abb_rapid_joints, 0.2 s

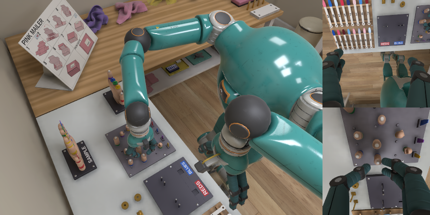R joints 114 36 -81 84 -85 85 67, 517 5 74, -1 -1 -100, -99 -10 1, 22, tips 0 -20 145, 12 19 147, -12 19 147. L joints 127 87 -67 112 -61 107 -30, 411 255 302, 0 0 -100, 0 -100 0, 126, tips 0 75 145, 12 -74 147, -12 -74 147. Torso joints 400. Base. Camera 641 397 851, -28 -55 -79, -90 44 1
T_ROB_R: MoveAbsJ [114.1,35.7,-80.8,84.1,-85.5,85.3,66.9], vmax, fine, tool0;
T_ROB_R: g_MoveTo 21.9;
T_ROB_R: Set_thumb [0.0,-20.2,145.3];
T_ROB_R: Set_index [11.5,18.8,146.5];
T_ROB_R: Set_middle [-11.5,18.7,146.7];
T_ROB_L: MoveAbsJ [126.7,86.5,-67.1,112.5,-61.1,106.8,-29.8], vmax, fine, tool0;
T_ROB_L: g_MoveTo 126.1;
T_ROB_L: Set_thumb [0.0,75.1,145.4];
T_ROB_L: Set_index [11.5,-74.0,146.6];
T_ROB_L: Set_middle [-11.5,-74.0,146.6];
Set_torso [400.3];
Set_base [0.0,0.0,0.0];

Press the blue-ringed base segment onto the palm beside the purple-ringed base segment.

T_ROB_R: MoveAbsJ [114.0,35.6,-80.9,84.1,-85.7,84.9,66.9], vmax, fine, tool0;
T_ROB_R: g_MoveTo 21.8;
T_ROB_R: Set_thumb [0.0,-20.3,145.2];
T_ROB_R: Set_index [11.5,18.6,146.5];
T_ROB_R: Set_middle [-11.5,19.1,146.8];
Set_base [0.1,-0.1,0.0];
